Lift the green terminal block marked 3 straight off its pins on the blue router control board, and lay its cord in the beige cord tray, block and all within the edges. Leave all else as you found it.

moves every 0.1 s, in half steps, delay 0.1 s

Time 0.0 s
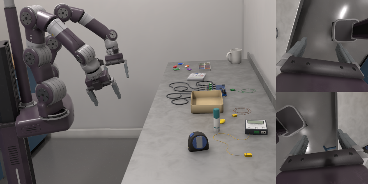C518 R458625615527593525596475490094e391531624 L465626711511594467401509494094e403535719

hold
R497496500 L499494502
R497486500e500486500 L500484500e500486500
R500472500e503470500 L498472499e502470501
R500460500e501460498 L497462500e500460500
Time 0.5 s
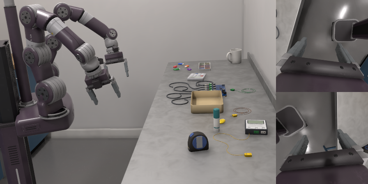C518 R458622615527593525596475490094e391528624 L465623711511594467401509494094e402532719

R498450499e496460502 L499452502e496458499
R497448500e493460502 L499448502e496458499
R497454500e497460500 L498454499e498458499
R499458502e501458498 L498460499e500460500
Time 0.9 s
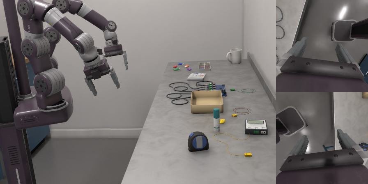C518 R457611615527593525596475490094e390519625 L465612711511594467401509494094e402522719

R500460500e501460498 L498460499e500460500
R500460500e500460500 L499458502e500460500
R497460500e500460500 L499460502e500460500
R497458500e500460500 L497460500e500460500
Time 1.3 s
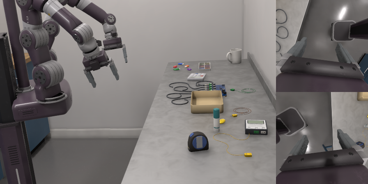C518 R458602615527593525596475490094e390510625 L465603711511594467401509494094e402514719

R500458500e500460500 L498458499e500460500
R500462500e501460498 L498460499e500460500
R498460499e500460500 L500460500e500460500
R497462500e503460500 L499464502e502460501
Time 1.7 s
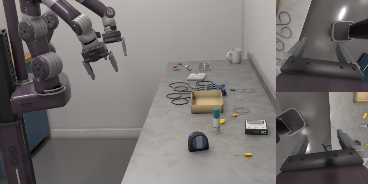C518 R458593615527593525596475490094e390501625 L465594711511594467401509494094e402505719

R499474502e508462496 L497474500e506464502
R499488502e507478498
L500496500
hold
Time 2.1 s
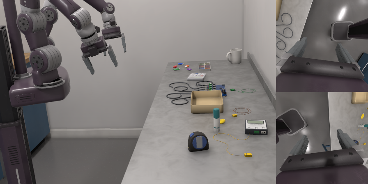C518 R458590615527593525596475490094e391496624 L465592711510594467401509494094e403500719

hold
hold
hold
B504499498
B514496493
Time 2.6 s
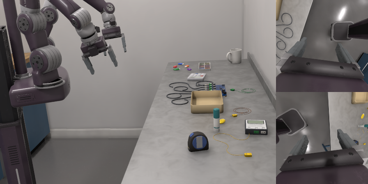C518 R458590615527593525596475490094e391496624 L465591711511594467401509494094e403500719

B525492487
B535488481
B544485476
B552483473
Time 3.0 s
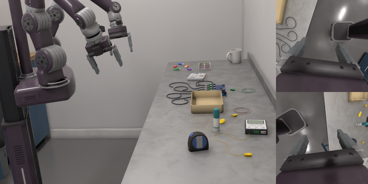C518 R468590610528593523596474486094e405496622 L480591706509594466400509499094e422500716

B557481470
B560480468
B561480468
B559480469
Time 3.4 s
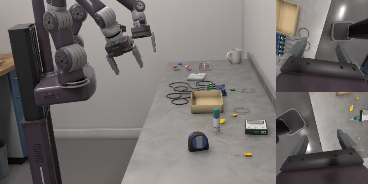C518 R490590599530593521594475477094e428496616 L510591693506594465401509508094e454500708

B555481471
B549483474
B543486477
B534489482
